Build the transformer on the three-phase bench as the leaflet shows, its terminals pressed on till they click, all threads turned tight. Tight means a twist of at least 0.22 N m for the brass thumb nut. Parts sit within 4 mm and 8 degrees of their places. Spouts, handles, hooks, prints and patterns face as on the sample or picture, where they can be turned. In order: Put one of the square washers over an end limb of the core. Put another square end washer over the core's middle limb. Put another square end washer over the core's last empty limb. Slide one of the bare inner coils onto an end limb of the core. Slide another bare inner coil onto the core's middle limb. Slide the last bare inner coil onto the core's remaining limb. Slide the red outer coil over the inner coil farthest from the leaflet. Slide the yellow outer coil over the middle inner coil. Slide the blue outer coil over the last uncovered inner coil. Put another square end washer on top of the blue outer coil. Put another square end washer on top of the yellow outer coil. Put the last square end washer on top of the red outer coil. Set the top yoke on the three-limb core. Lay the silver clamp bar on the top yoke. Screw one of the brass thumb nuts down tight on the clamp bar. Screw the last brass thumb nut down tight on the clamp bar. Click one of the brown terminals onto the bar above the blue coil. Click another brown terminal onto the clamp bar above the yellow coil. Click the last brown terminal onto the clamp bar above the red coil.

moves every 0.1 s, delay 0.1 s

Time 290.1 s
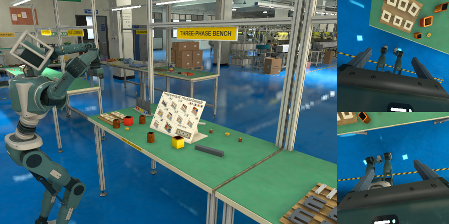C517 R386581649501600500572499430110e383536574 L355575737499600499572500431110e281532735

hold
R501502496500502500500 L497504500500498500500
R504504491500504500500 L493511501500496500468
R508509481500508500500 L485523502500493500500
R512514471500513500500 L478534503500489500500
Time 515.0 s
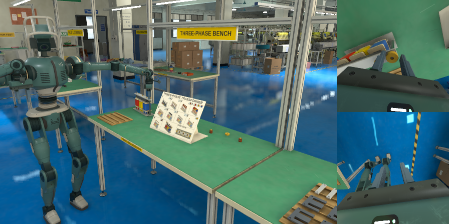C517 R289592610500600499435499424039e221563592 L458632781499600501496501400040e386563795

L500500501500477500500
L500500501500456500500
Re500500499 L500500500500445500500e500497500
L500500500500443500500
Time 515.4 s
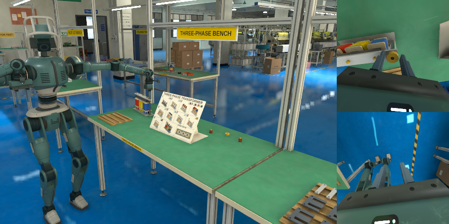C517 R289592610500600499435499424039e221563592 L458632782499600501527501404040e386563795

L500499500500443500500
L500500500500443500500
L500500500500443500500
L500500500500443500500
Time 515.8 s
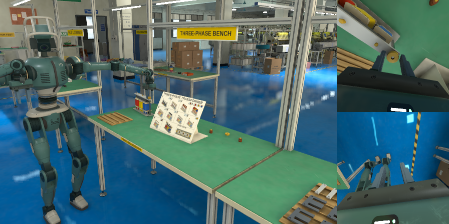C517 R289592610500600499435499424039e221563592 L458632782499600501589501454040e386562795

L500500500500442500500
L500500500500443500500
L500500500500443500500e501497500
Re502501500 L500500501500443500500
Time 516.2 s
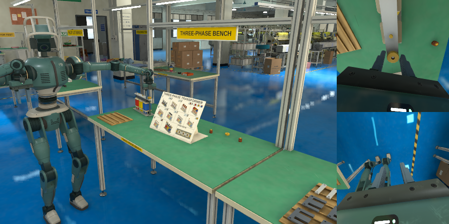C517 R289592610500600499435499424039e221563592 L458632782499600501594501534040e386562795

L500500500500442500500
L500500500500442500500
L500499500500443500500
L500500500501447500460e501497500
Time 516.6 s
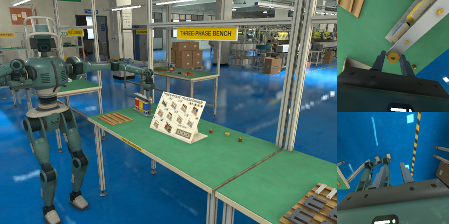C517 R289592610500600499435499424039e221564592 L458632782499600500538500592040e386562795

L500501500501466500500
L500501499500487500500
hold
hold
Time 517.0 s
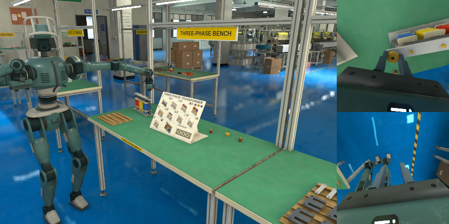C517 R289592610500600499435499424039e221564592 L458632782499600501488499599030e386561795

hold
L500501499500522500500
L500501499500544500500
L500501499499554500500
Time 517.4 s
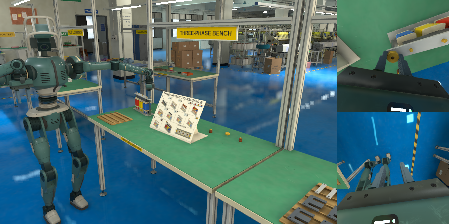C517 R289592610500600499435499424039e221564592 L458632782499600501508499600030e386561795

L500501499500551500500
L500501499500533500500
L500501499500513500500
hold
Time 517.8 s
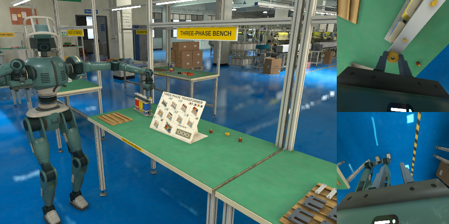C517 R289592610500600499435499424039e221564592 L458632782500600501561499579030e386562795

hold
L500501499500522500500
L500501499500543500500
L500501499500554501500
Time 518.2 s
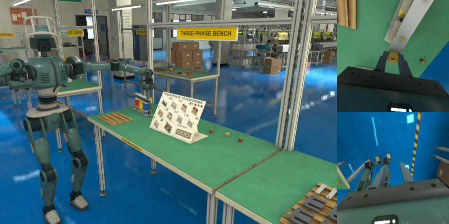C517 R289592610500600499435499424039e221564592 L458632782500600501576500564030e386562795

L500501499500551501500e502498499
L500501499500533500500
L500501499499513500500
hold
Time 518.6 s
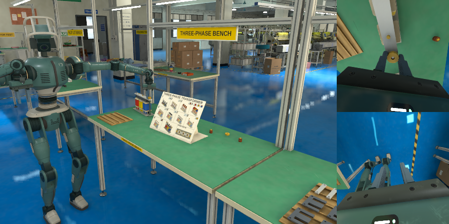C517 R289592610500600499435499424039e221564592 L458632782499600501599500512030e386562795

hold
L500501499500521500500
L500501499500543500500
L500501500500554500500
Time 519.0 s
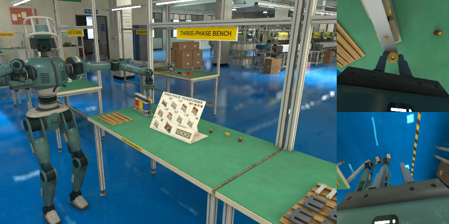C517 R289592610500600499435499424039e221564592 L458632782500600501600501491030e386562795

L500501500500551500500
L500501500500533500500
hold
hold
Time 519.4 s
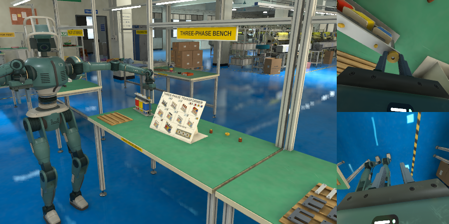C517 R289592610500600499435499424039e221564592 L458632782500600501579501439030e386562795

L500501500500501500500
L500501500500505500500
L500501500500523500500
L500501500500542500500
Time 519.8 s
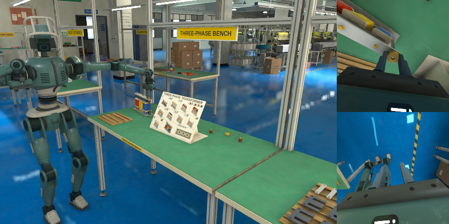C517 R289592610500600499435499424039e221564592 L458632782499600501576501435030e386562795

L500501500500553500500
L500501500500553500500
L500501500500535500500
L500500499500515500500
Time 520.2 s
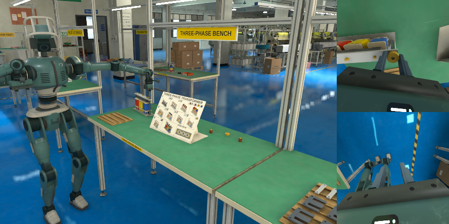C517 R289592610500600499435499424039e221564592 L458632782500600501517501402031e386563795

hold
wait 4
L500500498
Le502496497
hold
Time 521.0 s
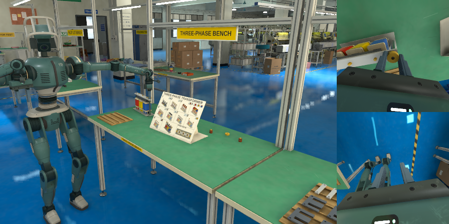C517 R289592610500600499435499424039e221564592 L458632782500600501512501401030e386563795

hold
hold
L500501498500509500500
L500501498500517500500
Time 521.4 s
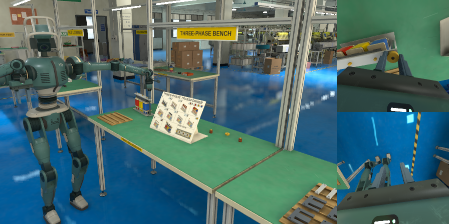C517 R289592610500600499435499424039e221564592 L458632782499600501511501401030e386562795

L501500498500515500500
L501500498
hold
hold
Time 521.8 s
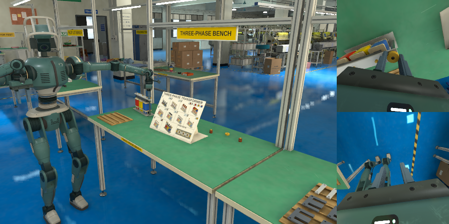C517 R289592610500600499435499424039e221564592 L458632782499600501498501400030e386563795

L501500498500503500513
hold
hold
hold
R504500502 L499496501
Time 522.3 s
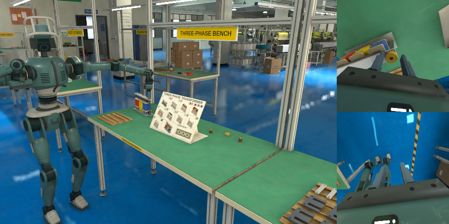C517 R289592610500600499435499424039e221564592 L458632781499600501495501400043e386563795

R511500504 L498488499
R522500507500500500510e524497492 L494481492500501500500
R533500511e536490490 L487477482500503500500e493492512
R542500515e544483491 L479478471500505500500e495495508
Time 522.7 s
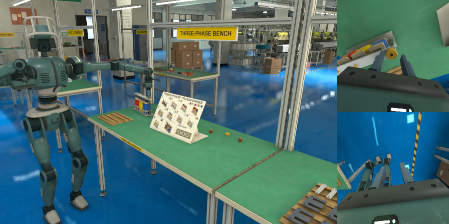C517 R293592611500600499435499424044e226564590 L457628780499600501495501400043e385562796

R546500516e547482495 L472482463500506500500e490497513
R548500516e549481498 L468487459500507500500e491499510
R548500516e550485501 L467488457499507501500e494499506
R547500516 L466488456499508501500e498499501
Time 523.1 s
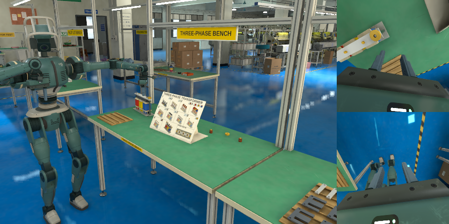C517 R312592618500600499435499424049e246557588 L446620766500600501486501401043e381560802

R545500516 L466488457500508501500e501498498
R539500514 L467487457500507500500e503497495
R528500509 L467488456500507501500e506495492
R516500505 L467488456500508501500
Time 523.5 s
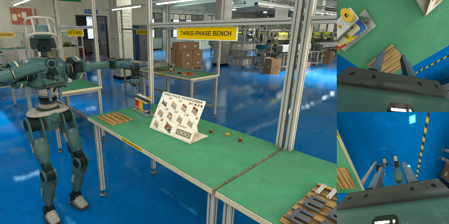C517 R331592624500600499435499424049e266554590 L432615748500600501476501403043e381559802

R506500502 L467487456499508501500
L467487456499507500500
L467488457500507500500
R500500500 L467488457500508501500
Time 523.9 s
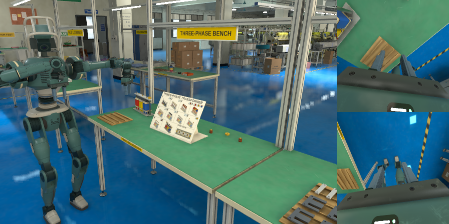C517 R335592626500600499435499424049e270553591 L418609730500600501465501406043e385557796

L467487457500508501500e515490472
L467487457500508500500e514486470
L467487457499507500500
L467488457499507501500
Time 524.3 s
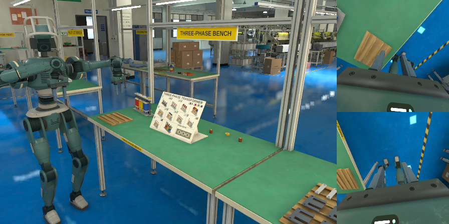C517 R335592626500600499436499424049e270554591 L404604712500600501455501411043e391553785

L467488457500507501500
L468488457500508500500
L468487456500508500500
L467487457499507500500e504487455
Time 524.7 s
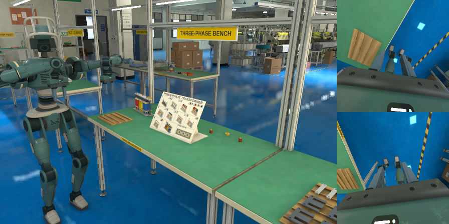C517 R335592626500600499436499424049e270554591 L390599694500600501446501416043e396548768

L468488458499507500500e500485454
L473490464500506500500
L480493473500505500500
L488495484
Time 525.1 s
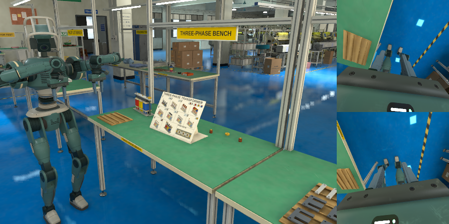C517 R335592626500600499436500424049e270554591 L377594677500600501437501422043e396543749

hold
hold
hold
L500500500
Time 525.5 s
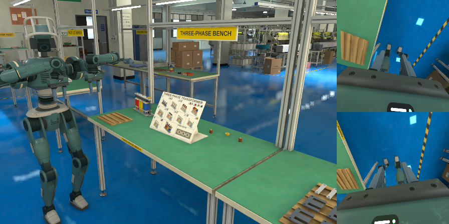C517 R335592626500600499436499424049e270554591 L374593673500600501436500423043e396542744

hold
L500500501
R500500499
hold
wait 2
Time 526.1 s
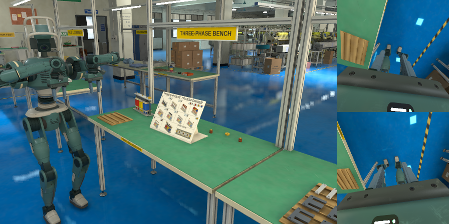C517 R335592625500600499436500424049e270554591 L374593673500600501436500423043e396542744

B498501503
B491502512
R500500501 B481504525
B469506539
B459508552
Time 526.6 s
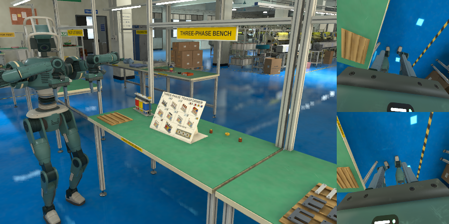C517 R336593630500600499438500421049e272554594 L374593679500600501438500421043e392542751

B451509562
B446510569
B442510575
B440510578
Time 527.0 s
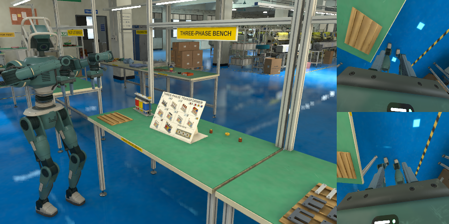C517 R337593657500600499452500412049e280554610 L366593711499600501453500412043e372542786

B439510578
B441510575
B445510570
B452509562
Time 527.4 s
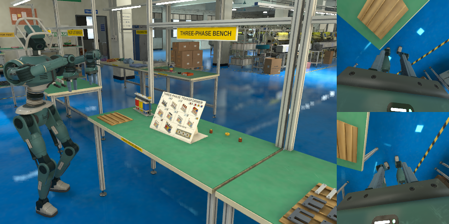C517 R331592691500600499473499404049e286554633 L347593751499600500474500404043e337542825

B459508553
B468506542
B478504529
B489502515
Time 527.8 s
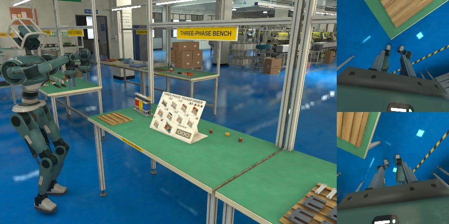C517 R322592715501600499489499401049e288554650 L329593776500600500489500401043e307542847

R502501499 B495503510
B494508519
B488516537
B482522553
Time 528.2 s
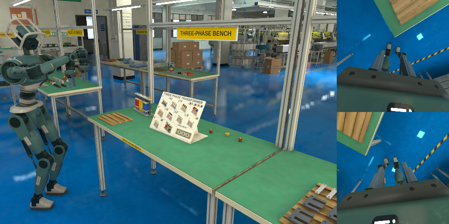C517 R321593721501600500494500400049e289554655 L325593782499600501494501400043e299542853

B478525562
B478525562
B481522555
B486517541
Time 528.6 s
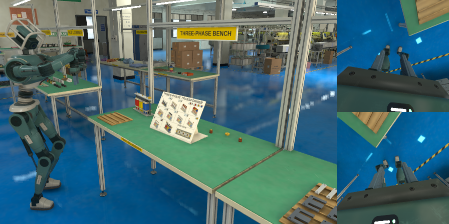C517 R318592749501600500511499401049e297554678 L311593811499600500511500401043e274542875

B492509523
B501504509
B510505509
B521511519
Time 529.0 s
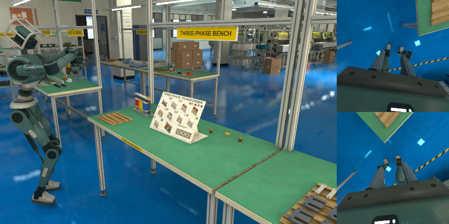C517 R315592763501600499519499402049e300554691 L302592823500600500519500402043e261542885

B530517531
B539523541
B545529549
B551533555
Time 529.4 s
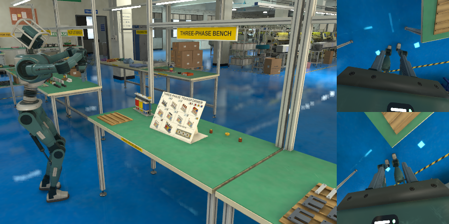C517 R325592780501600500527500404049e317554707 L309593839499600500527500404043e262542897

B555535560
B557537562
B558537563
B557536562
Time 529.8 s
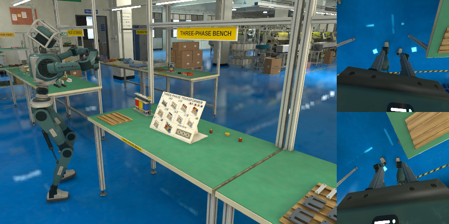C517 R342593819501600500542500409049e345554745 L315593874499600500543500410043e259542924

B554534559
B549532553
B543528547
B536522539
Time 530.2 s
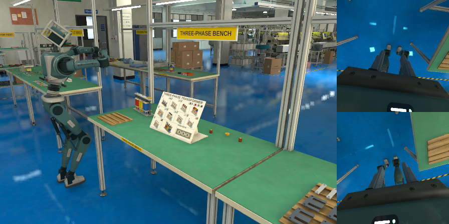C517 R351593861501600500557499418049e367554789 L315593911499600500557500418043e252542950

B528516530
B518510519
B508505509
B506501506
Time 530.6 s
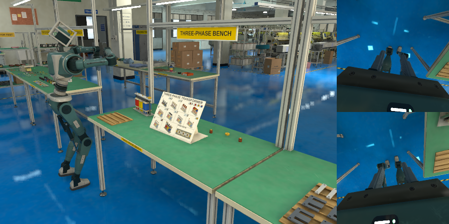C517 R353593884501600500565499424049e376554813 L313593930499600499565500424043e246542963

B514499512
B526499524
B538500534
B548501543
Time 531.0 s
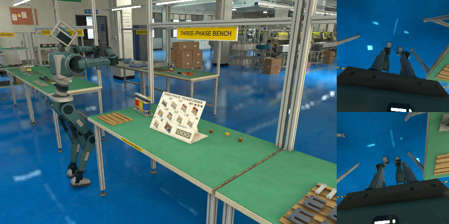C517 R355592890501600501567500426049e381554821 L313592935500600500568500426043e245542966

B557502551
B563503557
B567503560
B569503562
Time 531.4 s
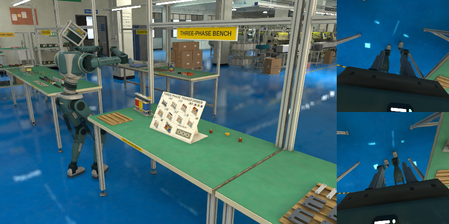C517 R363592920501600500577500436049e398554855 L315592959499600500577500437043e244542979

B569503562
B566503561
B562502557
B556502551
